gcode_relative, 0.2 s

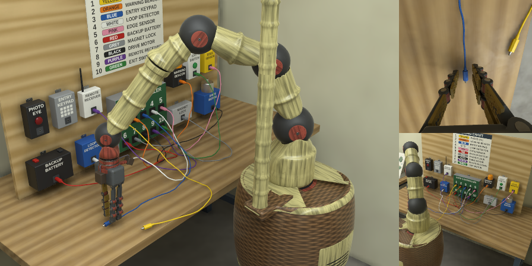R 353 496 800, -2 6 -100, -98 -19 0, 32. Base. Camera -887 1087 1733, 71 -55 -43, -61 -79 0

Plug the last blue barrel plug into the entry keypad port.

G91 G1 X0.4 Y-0.2 Z-14.1 A0.0 B0.0 C0.0 S23.2
